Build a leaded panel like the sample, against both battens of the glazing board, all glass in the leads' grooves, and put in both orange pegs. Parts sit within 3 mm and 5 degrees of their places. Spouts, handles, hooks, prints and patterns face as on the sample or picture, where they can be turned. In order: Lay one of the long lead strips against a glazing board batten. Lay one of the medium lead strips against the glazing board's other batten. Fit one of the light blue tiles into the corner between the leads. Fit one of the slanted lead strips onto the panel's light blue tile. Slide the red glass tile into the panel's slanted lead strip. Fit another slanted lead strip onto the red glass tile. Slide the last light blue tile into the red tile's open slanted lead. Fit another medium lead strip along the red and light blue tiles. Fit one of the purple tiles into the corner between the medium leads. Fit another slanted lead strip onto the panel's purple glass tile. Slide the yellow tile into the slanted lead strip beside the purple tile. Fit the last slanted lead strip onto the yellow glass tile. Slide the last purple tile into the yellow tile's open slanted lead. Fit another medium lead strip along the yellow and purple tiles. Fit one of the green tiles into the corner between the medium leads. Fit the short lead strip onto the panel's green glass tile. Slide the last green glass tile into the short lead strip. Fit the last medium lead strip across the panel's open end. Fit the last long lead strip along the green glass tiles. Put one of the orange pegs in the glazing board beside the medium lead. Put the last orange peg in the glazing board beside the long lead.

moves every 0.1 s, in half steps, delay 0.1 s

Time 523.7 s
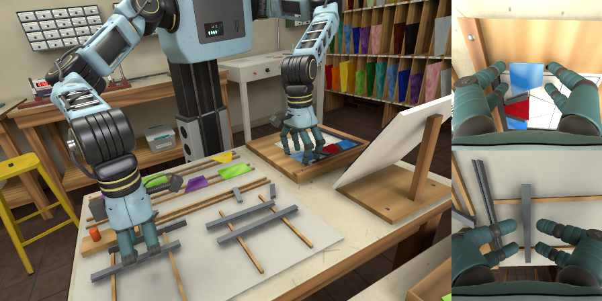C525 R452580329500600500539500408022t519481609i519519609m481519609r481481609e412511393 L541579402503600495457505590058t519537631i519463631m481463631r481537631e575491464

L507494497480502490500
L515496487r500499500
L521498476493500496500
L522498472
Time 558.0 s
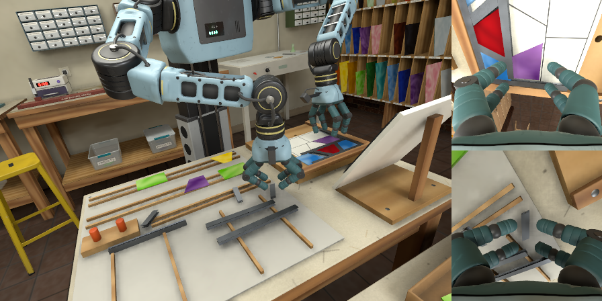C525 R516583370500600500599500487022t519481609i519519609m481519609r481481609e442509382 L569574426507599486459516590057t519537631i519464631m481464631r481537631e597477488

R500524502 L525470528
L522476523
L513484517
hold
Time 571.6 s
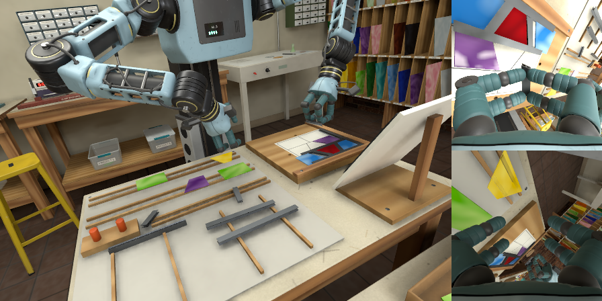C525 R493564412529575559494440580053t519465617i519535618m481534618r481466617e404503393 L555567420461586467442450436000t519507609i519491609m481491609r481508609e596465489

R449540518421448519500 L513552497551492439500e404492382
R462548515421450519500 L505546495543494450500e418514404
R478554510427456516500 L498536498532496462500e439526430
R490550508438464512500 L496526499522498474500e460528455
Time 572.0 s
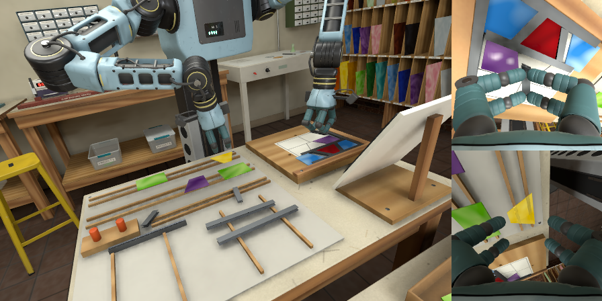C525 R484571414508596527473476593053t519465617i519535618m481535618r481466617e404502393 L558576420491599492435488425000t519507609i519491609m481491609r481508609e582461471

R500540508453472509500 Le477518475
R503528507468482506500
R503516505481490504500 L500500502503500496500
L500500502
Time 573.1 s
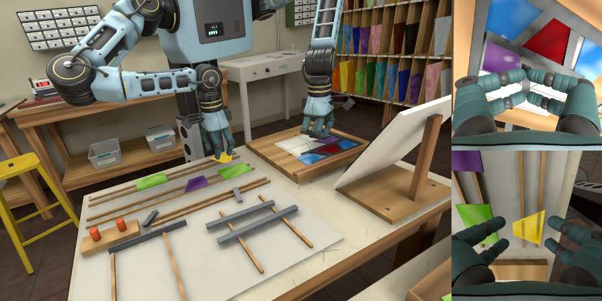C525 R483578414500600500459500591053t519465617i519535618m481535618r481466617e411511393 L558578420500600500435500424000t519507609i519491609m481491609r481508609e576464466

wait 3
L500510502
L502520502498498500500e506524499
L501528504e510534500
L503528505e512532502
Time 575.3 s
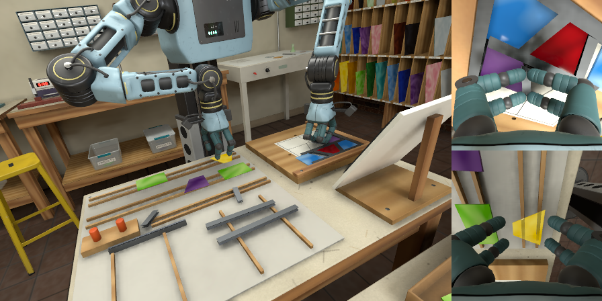C525 R483578414500600500459500591053t519465617i519535618m481535618r481466617e411512393 L560584421500600499435500424000t519508609i519491609m481492609r481508609e581471468

L502500502500500500500
hold
hold
hold
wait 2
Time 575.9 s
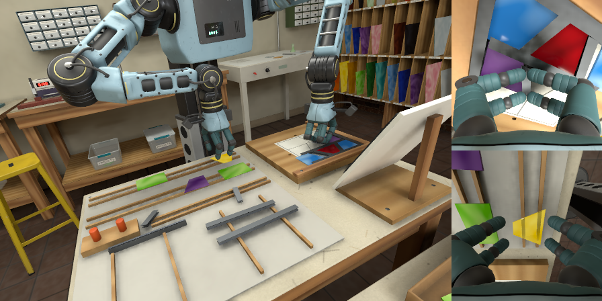C525 R483578414500600500459500591053t519465617i519535618m481535618r481466617e411512393 L560583421500600499435500424000t519507609i519491609m481492609r481508609e581471468

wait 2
Lt500498499m500504497
Lt500499500i500502499m500502499r500498499
Lt500501500i500499500m500499500r500501500
Lt500503500i500497500m500497500r500503500
Lt500505500i500495500m500495500r500505500
Lt500511500i500490500m500490500r500509500
L500498502i500493500m500493500
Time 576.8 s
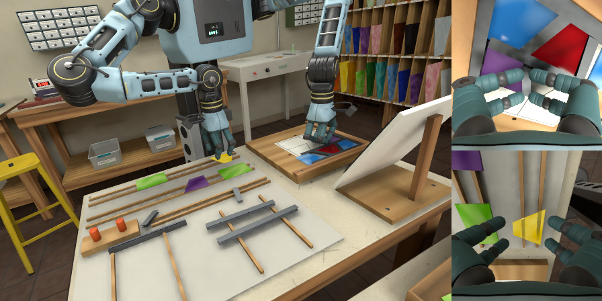C525 R483578414500600500459500591053t519465617i519535618m481535618r481466617e411512393 L560584421500600499435500424004t519510609i519489609m481489609r481510609e581471468

Lt500509500
Lt500507501
L500496502
L501492504e509502508
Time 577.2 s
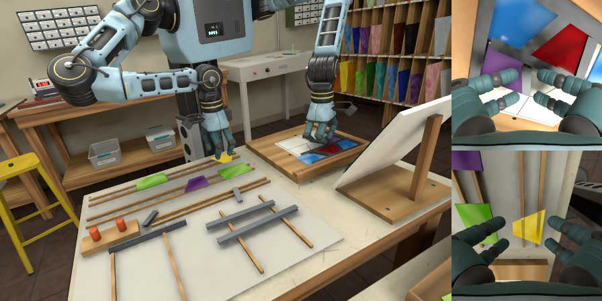C525 R483578414500600500459500591053t519465617i519535618m481535618r481466617e411512393 L560583421500600499435500424021t519519608i519482609m481483609r481517609e581471468

L501484504t500501501e514502513
L501480504t500498500e514500513
L501480504t500496500e512502511
hold
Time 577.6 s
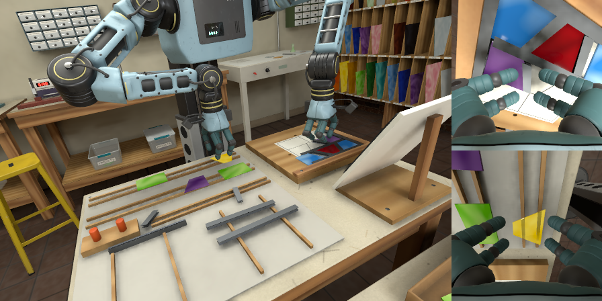C525 R483578414500600500459500591053t519465617i519535618m481535618r481466617e411512393 L561581421500600499435500424023t519521609i519482609m481482609r481518609e582471469

L500494502
hold
hold
R497512504500504500500 L507488506e512500513
R497524504500506500500 L514474509e525500528
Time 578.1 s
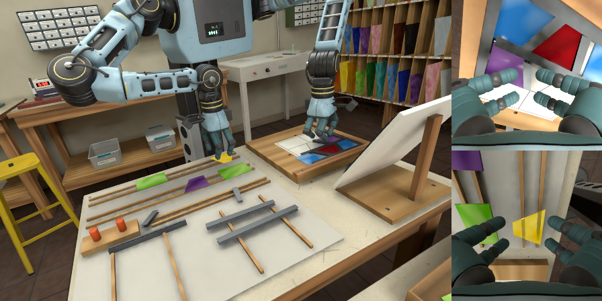C525 R483578414500600500459500591053t519465617i519535618m481535618r481466617e411512393 L561580421500600499435500424020t519518609i519482609m481482609r481518609e583471470

R497534504500506500500 L525456515e538498544
R497536504 L533444517e546502556
R499534504 L533446517e542500555
R499528504 L527456516e530498543
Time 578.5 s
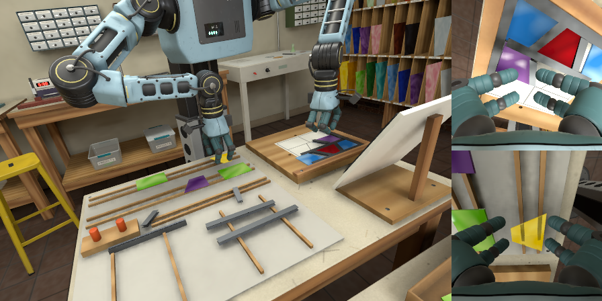C525 R483583414500600500461500592053t519465617i519535618m481535618r481466617e411513394 L564575422500600499435499424020t519518609i519482609m481482609r481518609e588470476

L516472509e517500526
hold
hold
hold
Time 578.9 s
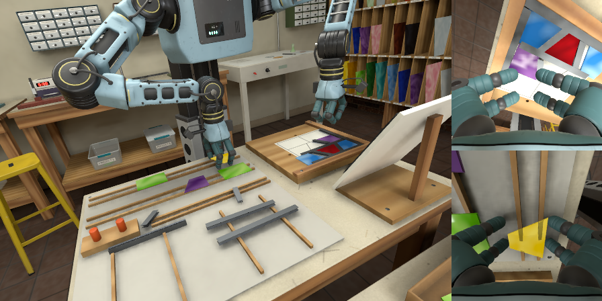C525 R483586415500600500461500592053t519465617i519535618m481534618r481466617e411514395 L567569424500600499435499424020t519518609i519482609m481482609r481518609e592470482

hold
Rt500501500i500498500m500499500r500502500
Rt500504499i500495499m500495499r500505499
R500504500
Ri500495499r500505499
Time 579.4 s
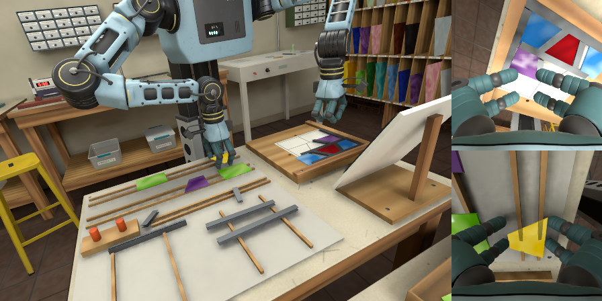C525 R483586415500600500461500592050t519467617i519533617m481533617r481466617e411514395 L567569424500600499435500424020t519518609i519482609m481482609r481518609e592470482

Rm500496499
Ri500497499
hold
hold
R500500502
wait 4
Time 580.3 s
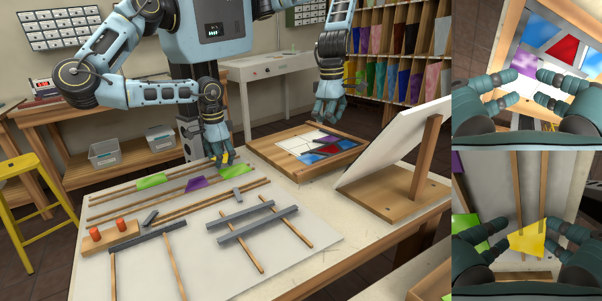C525 R483586415500600500461500592046t519469616i519531617m481533617r481467617e411514395 L567569424500600500435500424020t519518609i519482609m481482609r481518609e592470482

R500482502 L507496514500508500500e511508517
R502466502500502500500 L519492526500518500500e523512537
R512448502500512500500 L535486548500534500500
R524442505500528500500 L552480568500548500500e540506584
R542452506500552500500 L569474590500564500500e543504609
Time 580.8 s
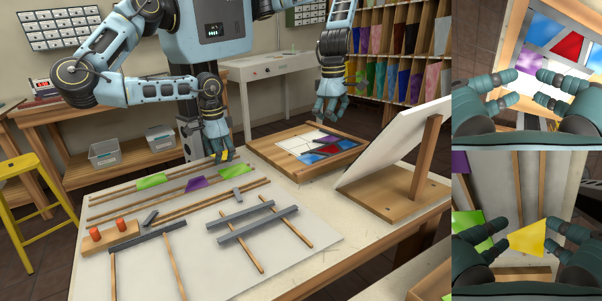C525 R483582415500600500463500593046t519469616i519531617m481533617r481466617e411513394 L570568427500600499429500429020t519518609i519482609m481482609r481518609e595471486

R555468509500574500500 L582470607500576500500e543512639
R567482512500588500500 L593466617500586500500e534514654
R571488510500596500500 L596464622502590498500e521522666
R573490511500598500500 L595464624502590498500
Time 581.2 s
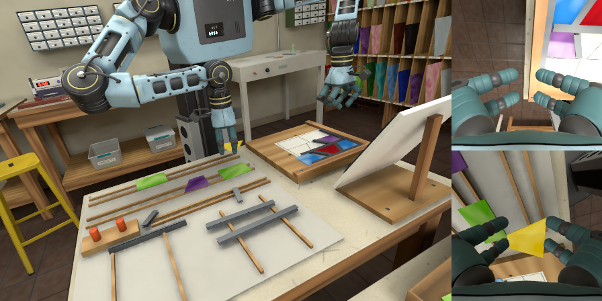C525 R491576415500600500496500600046t519469616i519531617m481532617r481466617e418519394 L582564442500600499408499461020t519518609i519482609m481482609r481518609e602472507

R573492511500598500500 L593466623502588498500
R573494511500598500500 L584468611502580498500
R573496511500600500500 L570474596502570498500
R573498511498600500500 L555480572502554498500
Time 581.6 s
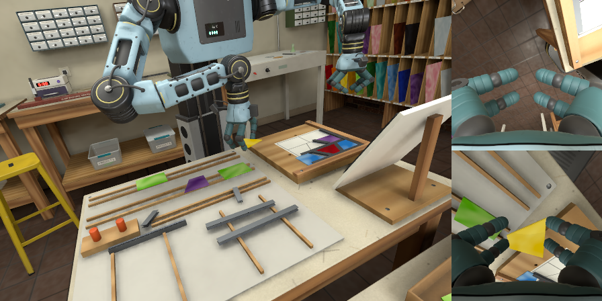C525 R503575417500600500548500588046t519469616i519531617m481532617r481466617e429528398 L597558460500600499400500508020t519518609i519482609m481482609r481518609e602475532

R574498509498600498500 L539486551502538498500
R574500509498600498500 L523490529502522500500
R572500509500598498500 L509494514502512500500
R571502510500598498500
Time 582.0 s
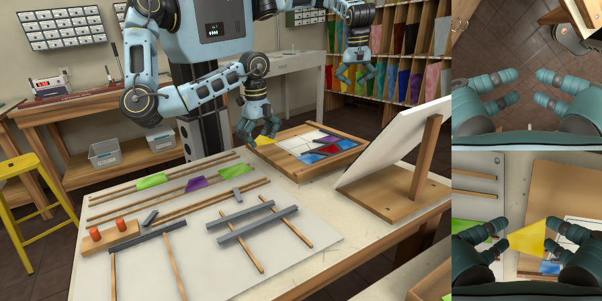C525 R515575418499600500587500549046t519469616i519531617m481532617r481466617e442535404 L605556470500600499405500533020t519518609i519482609m481482609r481518609e599477543

R571504510500598498500
R571506510498600500500
R573506511498600500500
R574508509498600500500
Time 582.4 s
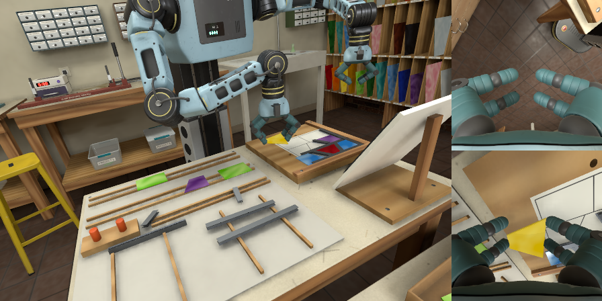C525 R527575419499600501600501497046t519469616i519531617m481532617r481466617e453539412 L605555471499600500406500535020t519518609i519482609m481482609r481518609e599477543

R572508509498598498500
R572508509498598498500
R569508510498596498500
R564508509498588498500
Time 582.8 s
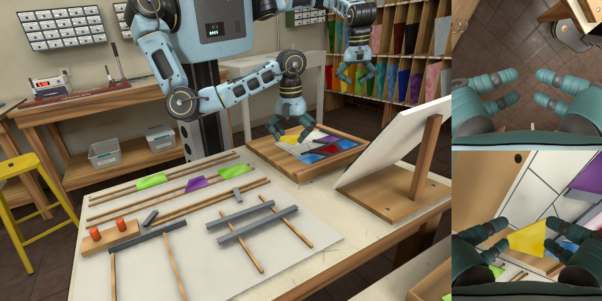C525 R538577421499600501587501451046t519469616i519531617m481532617r481466617e465540421 L605555471499600500406500535020t519518609i519482609m481482609r481518609e599477543

R556508507498578498500
R544506505498560498500e541486521
R530504504498542498500e528486502
R516500501498526498500e516490493
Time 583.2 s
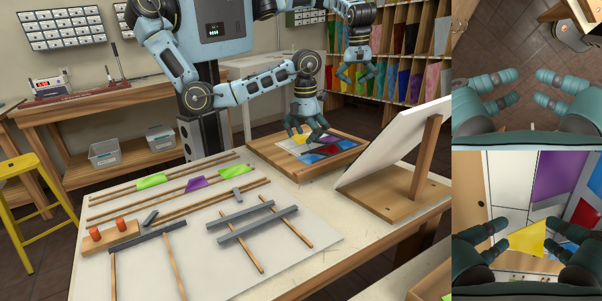C525 R549578422499600501552501414046t519469616i519531617m481532617r481466617e474538428 L605555471499600500406500535020t519518609i519482609m481482609r481518609e599477543

R506500499
hold
hold
hold
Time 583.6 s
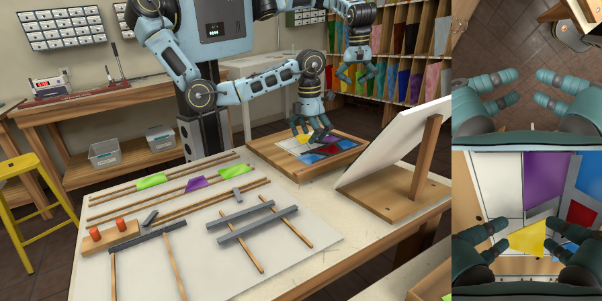C525 R551579422500600500541500409046t519469616i519531617m481532617r481466617e476537427 L605555471499600500406499535020t519518609i519482609m481482609r481518609e599477543

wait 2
R496498499
R494498499 L494498499
hold
R494498499
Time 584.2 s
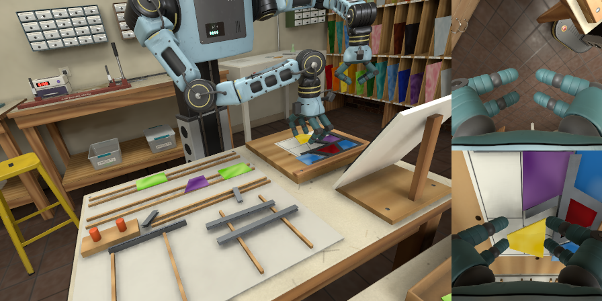C525 R551579422500600500541500409046t519469616i519531617m481532617r481466617e476537427 L605555471499600500406499535020t519518609i519482609m481482609r481518609e599477543

hold
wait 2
R498506502500502500500
R500514502498504500500
R500520502
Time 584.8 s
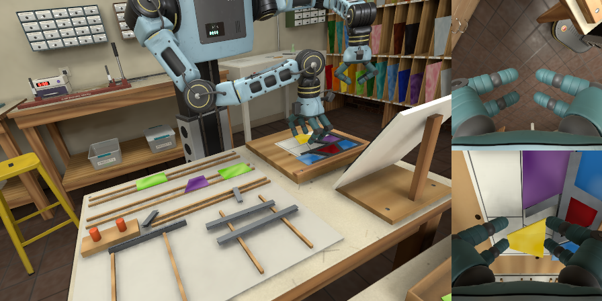C525 R551579422500600500541500409046t519469616i519531617m481532617r481466617e476537427 L605555470499600500406499535020t519518609i519482609m481482609r481518609e599477543

R500522502500504500500
R498520500
R498516500
hold
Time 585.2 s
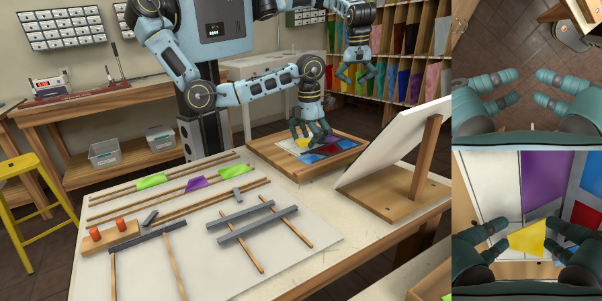C525 R551582422500600500539500408046t519469616i519531617m481532617r481466617e476537427 L605555471499600500406499535020t519518609i519482609m481482609r481518609e599477543

Rr500505499
hold
hold
R498500500
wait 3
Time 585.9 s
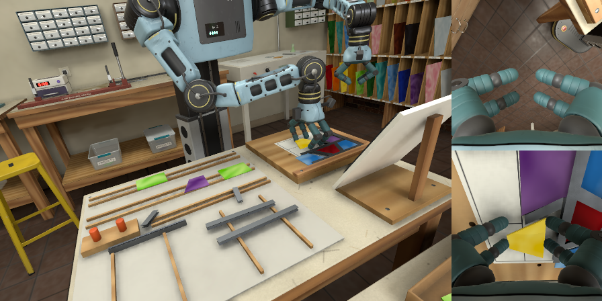C525 R551583422499600500539500408046t519469616i519531616m481532617r481466617e476537427 L605555470499600500406499535020t519518609i519482609m481482609r481518609e599477543

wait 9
Rt500499500i500499500m500498500r500503500
Rt500496501i500503501m500501501r500500501
Rt500495502i500505502m500504502r500498502
Rt500495502i500505502m500504502r500497502
Rt500497502i500505502m500504502r500497502
Rt500497502i500504502m500504502
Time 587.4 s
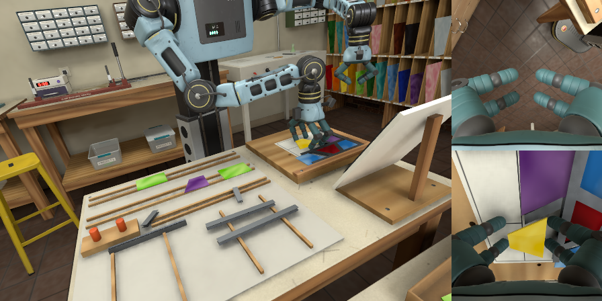C525 R551583422500600500539500408052t519466618i519534618m481534618r481466618e476537427 L605555471499600500406500535020t519518609i519482609m481482609r481518609e599477543

R496502501496500497500r500497501
R496502501491498496500i500503501m500503501
R495498503483496492500m500503501r500498501
R495494503479496492500t500497501m500500499r500498501
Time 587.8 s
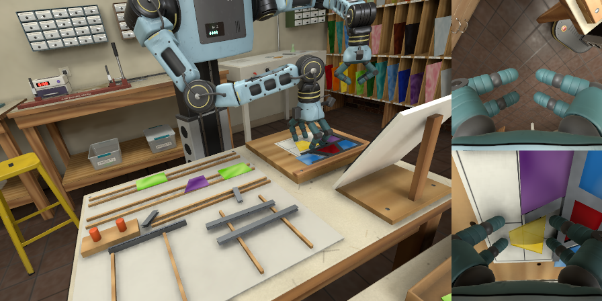C525 R551582422500600499539499408056t519464619i519537619m481537619r481464619e475538427 L605555471499600500406500535020t519518609i519482609m481482609r481518609e599477543

R495492503479496492500i500500499m500499499
R495492503483496492500i500499499
R502494500487496493500t500498500
R511498496493498496500i500499500
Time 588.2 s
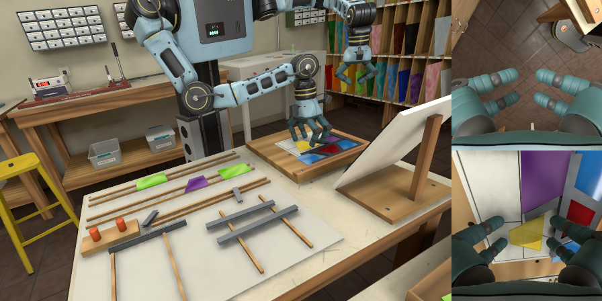C525 R551581422505599489541488410059t519463620i519537619m481537619r481462619e473539428 L605555470499600500406499535020t519518609i519482609m481482609r481518609e599477543

R519498486r500501500
R523500476t500501500
R522500472
R516500473r500501499
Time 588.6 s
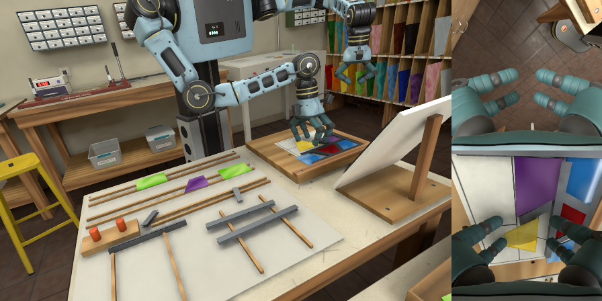C525 R553581421506599486542484410059t519462619i519537619m481537619r481462620e475538427 L605555471500600500406500535020t519518609i519482609m481482609r481518609e599477543

R511500476t500501499
R508500479t500501499
Rt500501499
R501498494
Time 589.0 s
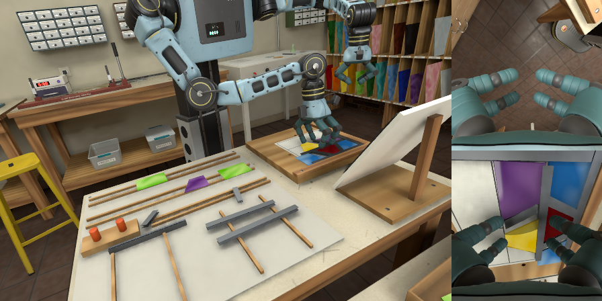C525 R556581417506599486542485410058t519463619i519537619m481537619r481463619e477536426 L605555470499600500406499535020t519518609i519482609m481482609r481518609e599477543

R495496505
R491494514t500500501
R488488518
R491480514
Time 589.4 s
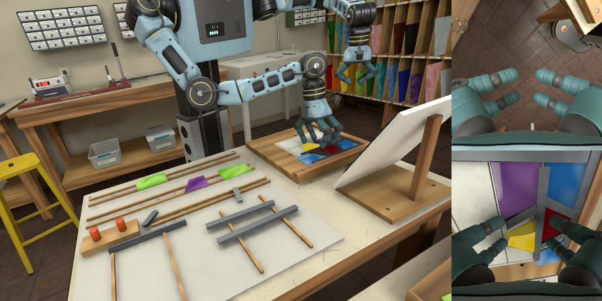C525 R557580416506599486541484410057t519464618i519537619m481537619r481463619e477536426 L605555471499600500406499535020t519518609i519482609m481482609r481518609e599477543

R492482509
R495488505
hold
hold
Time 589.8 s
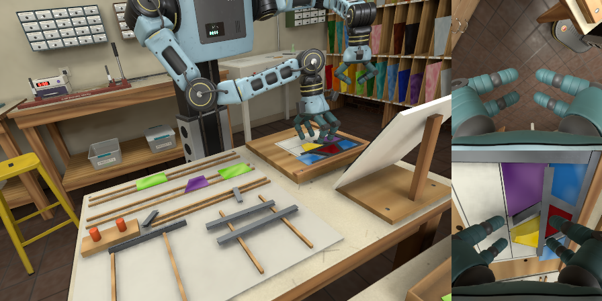C525 R556578418507599485541484410057t519464619i519537619m481537619r481463619e476536426 L605555471499600500406499535020t519518609i519482609m481482609r481518609e599477543

hold
R494484499500496500500t500511491i500489491m500488491r500511491
R489470496500492500500t500511490i500488490r500512490
R463464480502488502500t500510491m500489491r500511491
R434468462504482503500t500508496i500492496m500491496r500509496
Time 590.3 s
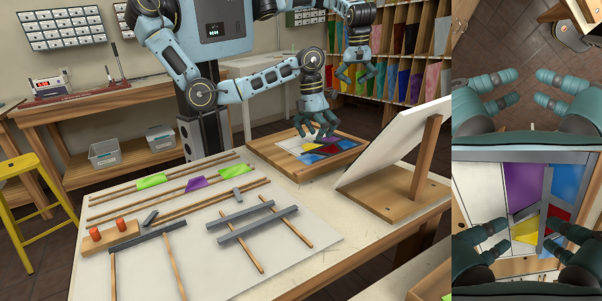C525 R555576418507599486543484411041t519472613i519529613m481529613r481471613e476536426 L605555471499600500406499535020t519518609i519482609m481482609r481518609e599477543

R398478440503476505500t500501500i500499500m500499500r500501500
R374484425503472505500t500503498i500496498m500496498r500504498
R358488416503470505500t500501499i500498499m500498499r500501499e378512438
R350488412503468507500t500503499i500496498m500495498r500504498
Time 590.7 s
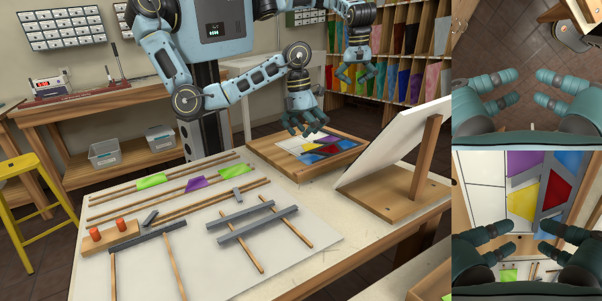C525 R543572410507599488553486416030t519477609i519523610m481523610r481477609e465539420 L605555470499600500406499535020t519518609i519482609m481482609r481518609e599477543

R347490412503468507500t500503501i500497500m500497500r500503501
R347492412505468507500t500501500i500498499m500498499r500502499
R347494412505468507500t500500501i500500501m500500501r500499501
R347496410505468507500t500502499i500497499m500497499r500502499
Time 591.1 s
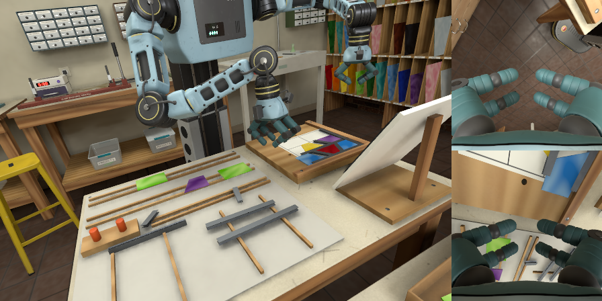C525 R522571398507599491565489425024t519480609i519520608m481520609r481480608e443539411 L605555470499600500406499535020t519518609i519482609m481482609r481518609e599477543

R347498410503468507500t500501501i500499501m500500501r500501501
R345500409503468507500t500501500
R347500410503468507500r500500501
R347502412503468507500
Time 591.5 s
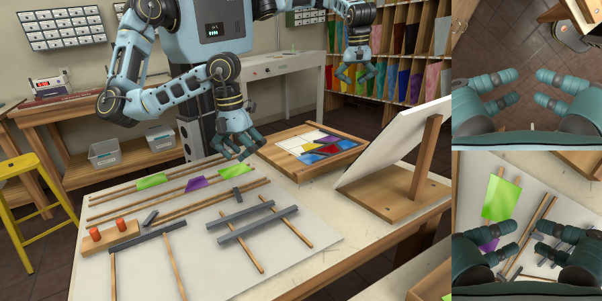C525 R498570385505600494578492437021t519481609i519518609m481518609r481481609e421532407 L605555470499600500406499535020t519518609i519482609m481482609r481518609e599477543

R349504412503468505500
R350504412503468505500
R352506413503468507500e423422505
R356508414503468507500e441434508
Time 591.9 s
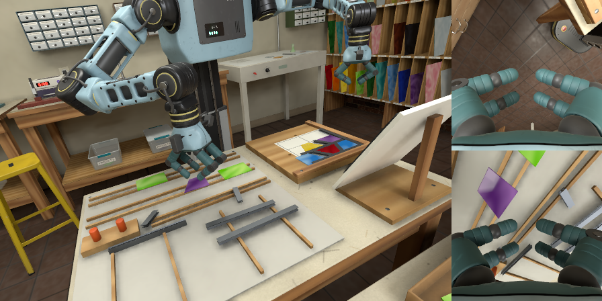C525 R471571369503600498589496454021t519481609i519519609m481519609r481481609e402519407 L605555470499600500406499535020t519518609i519482609m481482609r481518609e599477543

R374518425503472507500
R398530440501478504500
R432538462499486504500
R461540482
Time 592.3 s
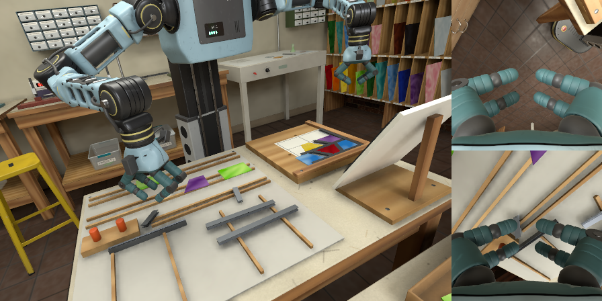C525 R451574356501600500595499469021t519481609i519519609m481519609r481481609e394510408 L605555470499600500406500535020t519518609i519482609m481482609r481518609e599477543

R483530494
hold
hold
R500502502500500500500
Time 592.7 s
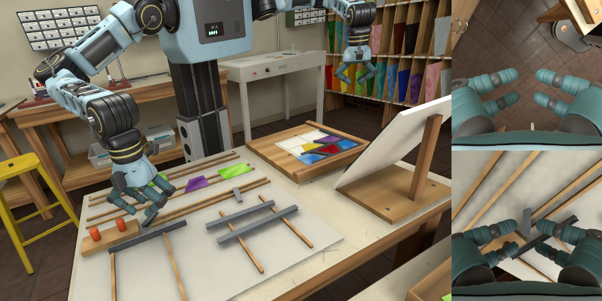C525 R446579354500600500596500472021t519481609i519519609m481519609r481481609e394510409 L605555470500600500406500535020t519518609i519482609m481482609r481518609e599477543

hold
hold
R501510504i500499500m500499500r500501500
R505524505500502500500t500502499i500497498m500496498r500503498
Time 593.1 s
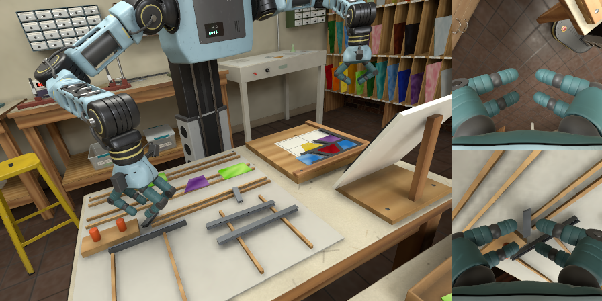C525 R446579354500600500596500472021t519481609i519519609m481519609r481481609e394511409 L605555470500600500406500535020t519518609i519482609m481482609r481518609e599477543

R505532505t500500501i500499500m500499500r500501500
R505532505t500502500i500497499m500497499r500503499
R501524504t500500501i500500501m500500501r500500501
Rt500501500
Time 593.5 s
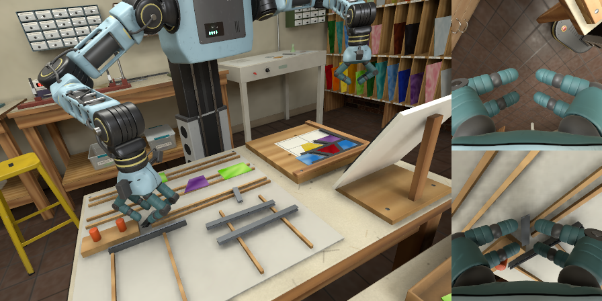C525 R447584354500600500596500471018t519482609i519517608m481517609r481483608e395513409 L605555470500600500406500535020t519518609i519482609m481482609r481518609e599477543

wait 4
R500500502
hold
hold
Rt500505500i500495500m500495500r500505501
R500500502
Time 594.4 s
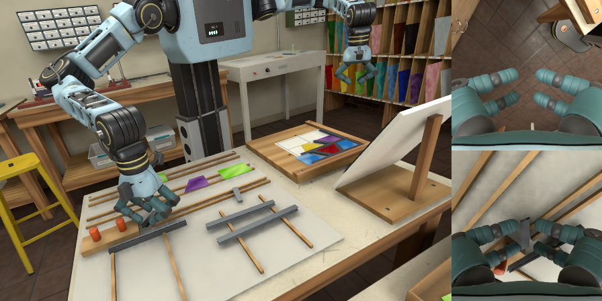C525 R447585355500600500596500471018t519483609i519517609m481517609r481483609e395513409 L605555470500600500406500535020t519518609i519482609m481482609r481518609e599477543

Rt500505500i500495500m500495500r500505500
R500500502t500505500i500495500m500495500r500505500
Rt500505500i500495500m500495500r500505500
Rt500501500i500495500m500495500r500501500
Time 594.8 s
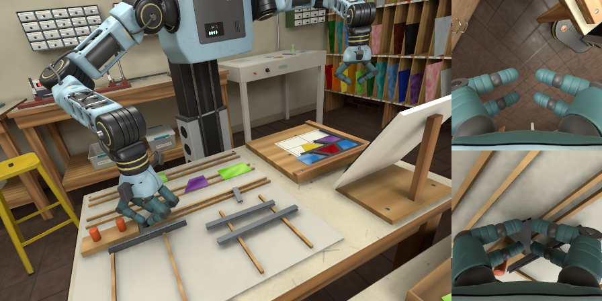C525 R447586355500600500596500471007t519489609i519512609m481512609r481488609e395513409 L605555470500600500406500535020t519518609i519482609m481482609r481518609e599477543

Rt500501499i500499499m500499499r500502499
Rt500501498i500497497m500497497r500503497
Rt500504498i500496497m500496497r500506497
Rr500505497
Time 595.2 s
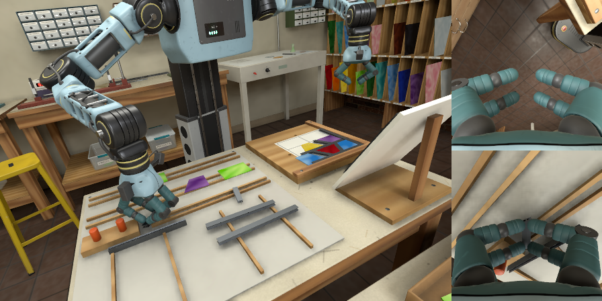C525 R447585355500600500596500471001t519491609i519508608m481508609r481491609e396513409 L605555470499600500406500535020t519518609i519482609m481482609r481518609e599477543

Rm500496498
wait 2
R498486502
R501470504
R518450514500498500500
